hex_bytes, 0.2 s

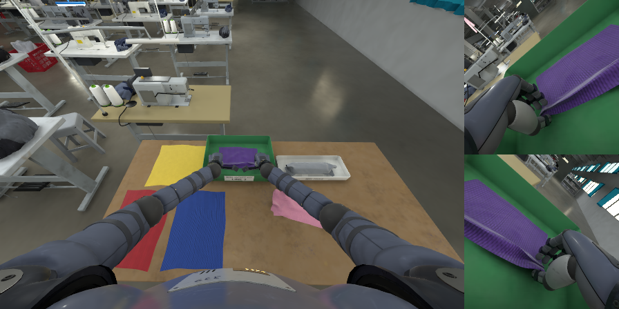R 147 758 519, 0 97 24, -1 -24 97, 18, tips 15 31 124, 21 64 125, 4 64 125, -12 61 121, -28 65 109. L -71 759 520, 0 97 24, 1 24 -97, 17, tips 15 -31 125, 21 -63 125, 4 -63 125, -12 -63 121, -27 -64 109. Base. Head 0 52. Camera 785, 0 79 61, 100 0 0

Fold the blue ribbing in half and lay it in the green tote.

80080C7D8800800800BB48027EF7FA7FE8287F98008277F580083080580382D8018007F37D7800800800BED8007FF7FC7FC7E47FB8017D77FB8007E58008097CC800800800800800800
